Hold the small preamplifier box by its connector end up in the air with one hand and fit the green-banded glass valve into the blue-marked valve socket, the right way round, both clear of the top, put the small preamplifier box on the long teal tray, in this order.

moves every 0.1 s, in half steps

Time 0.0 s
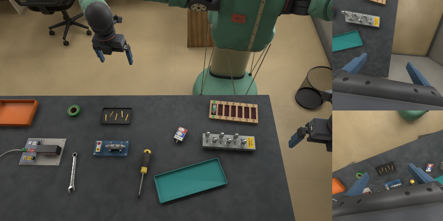C561 R436673404500600500599500483110e394654518 L593661306500600500599500483110e695623379

R504496502500500500460 L503498503500500500460
R504498500500500500460 L500500504500504500460
R506500496503500499460 L499502508500508500460
R515506487505502498500e503482469 L489508519500520500460
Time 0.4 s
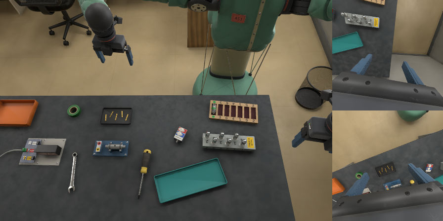C561 R437673404500600501599500483110e395653518 L592661307500600500598500479074e695624379

R526512477510504498500e504474451 L479516532500536500460
R535522465515506496500e508466433 L469526545500552500462
R541524457518506495500e513456423 L465530552500562500500
R546528451519506493467e519448414 L460534559500572500500
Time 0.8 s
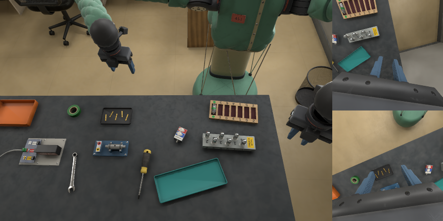C561 R444679396504599513598499479064e396647507 L585667316501600500582499443028e695627377

R554530443521506492500 L453536569501582503500
R558534440524508491500 L448542575501588503500e479532478
R559536437526510492500 L446544576500590500500e473532477
R557536438524508491500 L447544575500588500500e467532476
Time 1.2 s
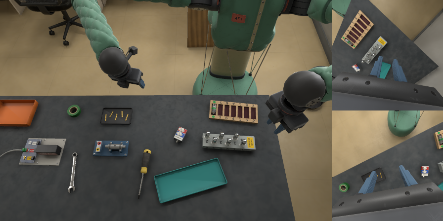C561 R455686382511595530596497473062e402636487 L574677331500600499532499405028e693632374

R558536439524508491500 L446544576500590500500e463536475
R558532439524508491500 L446542576502590501500e463538475
R559532437524508491500 L447542579502590501500e460540473
R558532439524508491500 L448544575500588500500e455540473
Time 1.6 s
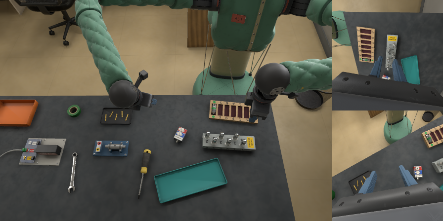C561 R467694369519587546594496467062e411631465 L562686347500600500467500406028e687638370

R560530439524508491500 L447542575500590500500e452538474
R558530440523510493500 L447544575502590501500e450540475
R559532437526510492500 L445544578502592501500e445542475
R559532437526508492500 L448544575500588500500e443544476
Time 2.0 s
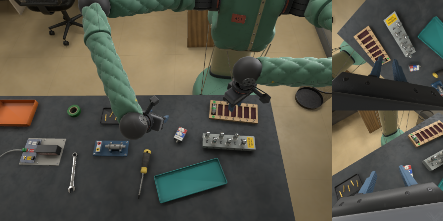C561 R479702355528575560592498460062e422632443 L550696362500600500416500445028e677645366

R560532439524508491500 L449544574499586502500e442546478
R558534440523508493500 L449546574499586502500e439546479
R546540451519506493500 L457550562500572500500e445548482
R540548461516506494500 L466558551500558500500e452548485
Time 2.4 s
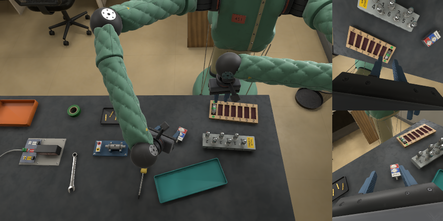C561 R489709344534565568590499456062e434638425 L541705374500600499400500494028e666652362

R527560475511504496500 L477570536502540501500e464552488
R517564486505502498500 L487566518502524501500e480546491
R509558495 L495562511
R504546500 L502546505
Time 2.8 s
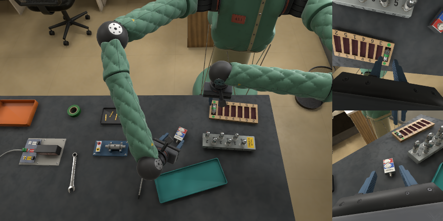C561 R493723340537560571589500454062e438647417 L537721379501600501401500515028e661660360

R501528503 L503528503499500502500
R501514503 L502514501
R501502503
hold
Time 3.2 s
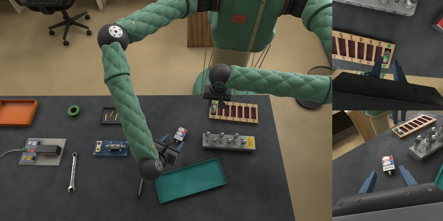C561 R493727340537560571589499454062e438649416 L537725379500600500401500515028e661663360

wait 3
L504496502
R503494503 L505494502
hold
R504494502
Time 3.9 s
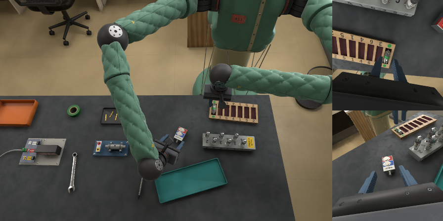C561 R493727340537560571589500454062e438649417 L538724379500600500401500515028e662663360

L501498503
hold
R503498503
R504500506 L503502503
R507506510 L503508503
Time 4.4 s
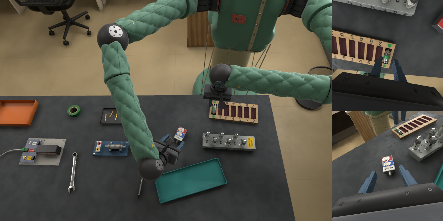C561 R493727340537560571589500454062e438649417 L538725379500600500401500515028e662663360

R512518517e510514487 L503520503
R516528523501500503500 L505528502
R516530527 L505532504
R515526524 L503530503
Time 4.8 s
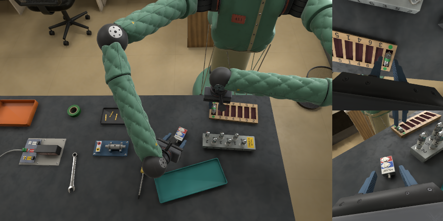C561 R495732344536560571589501454062e437650417 L538730380500600500401500515028e662667359

R513524524 L501528503
R511518520 L501522503
R509512515 L503514503
R506504507 L504506502
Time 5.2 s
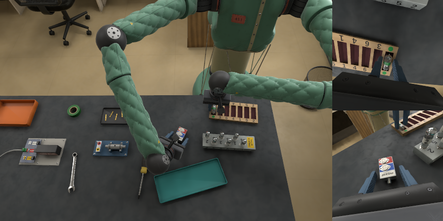C561 R497737348536560571589501454062e435652418 L538736380500600500401500515028e662670359

R505500504
L502498501
R501496503500500500460 L501498503500500500472
R501496503500500500460
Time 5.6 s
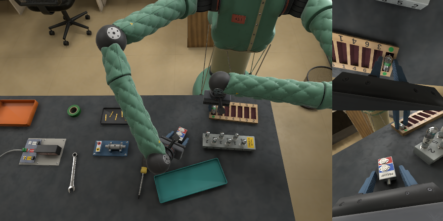C561 R498737348536560571589501454062e435652418 L538736380500600500401500515028e662670359

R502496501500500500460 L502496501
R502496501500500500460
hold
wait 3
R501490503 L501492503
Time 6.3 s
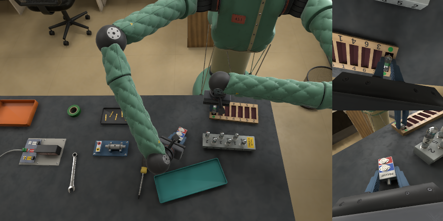C561 R498737348536560571589501454040e435652418 L538736380500600500401500515017e662670359

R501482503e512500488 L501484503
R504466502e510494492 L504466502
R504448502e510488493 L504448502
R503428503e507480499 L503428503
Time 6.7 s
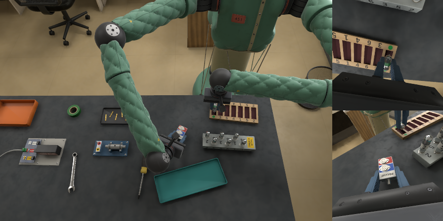C561 R498731348536560571589501454040e435649420 L538730380500600500401500515018e662667359

R504412502e508474501 L501414503e498458504
R509412504500496496500e509476500 L503408499497506503500e504454506
R519418506497492492500e511482496 L502410495490514507500
R534428511496486485500e513490491 L502412490483524512500
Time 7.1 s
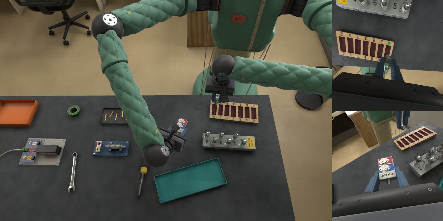C561 R499714349536560571590497456040e434641423 L538712379498600497402498520018e664656361

R545442516494480480500e516500485 L502420486479534517500
R557458519494474475500e519510478 L500428480473544521500
R565466521492470470500e519520473 L499432478469552525500
R573470524491468467500e522520470 L499432478465556528500
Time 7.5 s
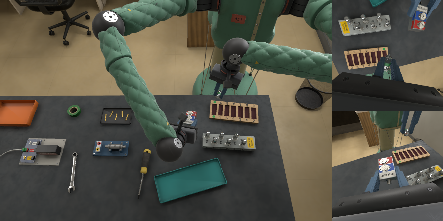C561 R511705353533558575594479474040e436640421 L538697375480596482414491550017e672651363

R571472523491470467500e522520470 L498432479465556528500
R571472523490468469500e526520468 L497430481465556528500
R571472523491468467500e528520467 L497428481464558530500
R571474523491468467500 L497430483464558530500
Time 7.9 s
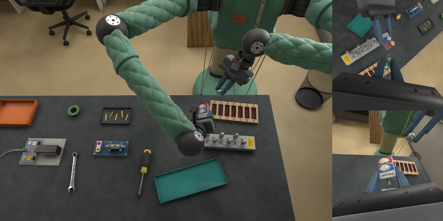C561 R525700357529556578590456498040e439642418 L537682371452583473443493582017e686653366

R567474522492470470500 L497436483467554529500
R561476521493472473500 L492450483471548524500
R552480517495478478500e528516471 L489470482476540520500
R534486511496486485500e523510478 L483494479483528514500
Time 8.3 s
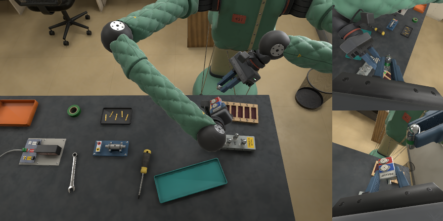C561 R538696361524555580578440518040e443645413 L536672367430568478475506597017e696661368

R521488507496492489500e516508483 L479518478491518511500
R508494506498496495500 L476530480495510506500
L479532484
L487524490
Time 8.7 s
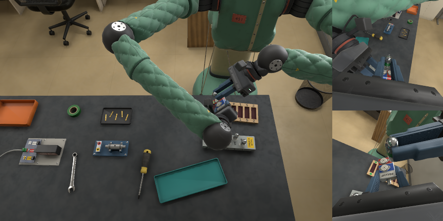C561 R540695362523555580574437522040e444645412 L531678362425563481484510598017e695669367

R501496503 L494512495
hold
hold
hold
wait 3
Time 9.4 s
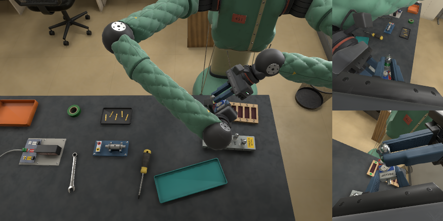C561 R540695362523555580574437522040e444645412 L530680361425563481483509598017e694670367

hold
L500500504
L498504504
L496512505499500497500
L493516506
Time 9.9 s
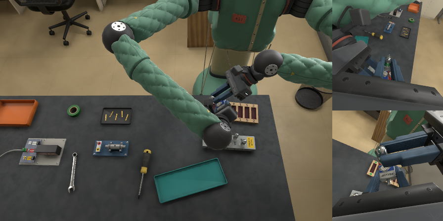C561 R540694362523555580574437522040e444645412 L529682361426564481483510598017e693670366

L498516505
L505512504
L509508504
L510508502
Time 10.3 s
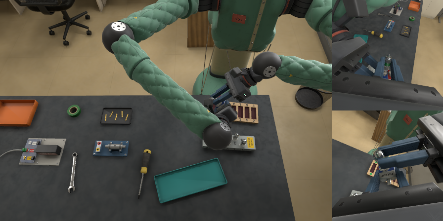C561 R540695362523555580574437522040e444645412 L530684362426564481483510598017e694672366

L510510502
L510510502501500498500
R499494502500498500500 L510508502
L508506501
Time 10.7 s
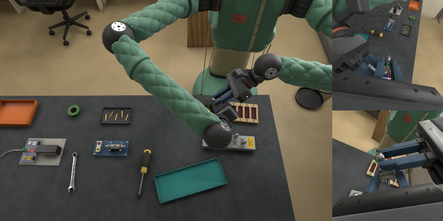C561 R541695362524556580574437523040e444645412 L531686362425564481484510598017e695673367

hold
L505504502
hold
hold
L514516502499500497500
